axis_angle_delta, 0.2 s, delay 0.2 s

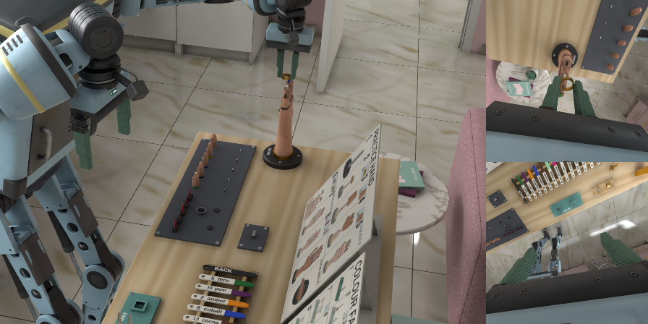R 401 -321 430, 0 0 -100, 0 -100 0, 110. L 483 377 265, -1 0 -100, -98 -18 1, 23. Base. Camera 1004 -1190 1100, -31 77 -56, 92 39 3

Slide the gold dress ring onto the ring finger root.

right position: 0.0 0.0 0.0
left position: 0.3 0.3 -1.8; rotation: 0.67 -0.55 -0.51 0.2; gripper: 0.0
base: 0.0 0.0 0.0
